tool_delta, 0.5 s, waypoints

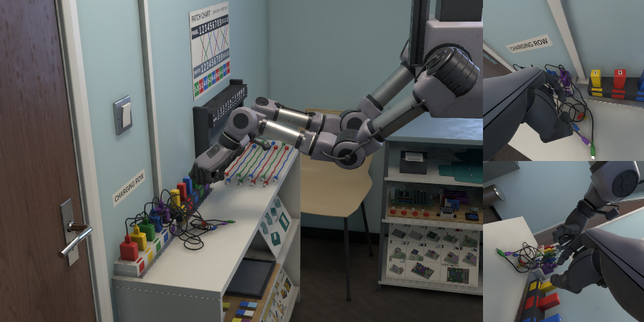R -78 638 1740, -61 69 -39, -5 -52 -85, 6, tips 21 28 125, 22 65 125, 5 34 76, -11 33 67, -26 33 61. L -113 647 1604, -2 98 18, 91 -6 40, 9, tips 16 -30 108, 22 -63 109, 5 -44 74, -11 -40 66, -27 -38 60. Base. Camera 785, -1 34 94, 100 3 0

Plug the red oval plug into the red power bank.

R500499499500500500501t500500500i500500500m500500500r500500500l500500500 L488478580508525467501t500500500i500500500m500500501r500499500l500500500 B500500500
